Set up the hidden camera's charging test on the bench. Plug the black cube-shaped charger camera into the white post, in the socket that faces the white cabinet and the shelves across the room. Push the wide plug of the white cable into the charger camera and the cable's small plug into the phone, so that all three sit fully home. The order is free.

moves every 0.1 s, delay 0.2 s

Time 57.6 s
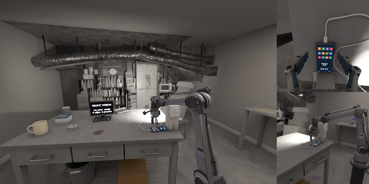C510 R533605432507600501482500598090

R516501498503500480500
R516501499503500480500
R516501499503500481500
R518504499502500484500
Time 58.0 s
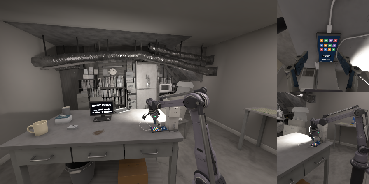C510 R540605431536593507482500598090

R518507500502500487500
R516508500501500491500
R512506501501500495500
R506504506501500497500
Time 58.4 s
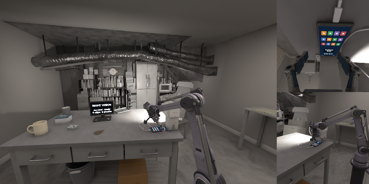C510 R548607431555583510482500598090

R502503510500500499500
R499501513
R497500513
R495502509
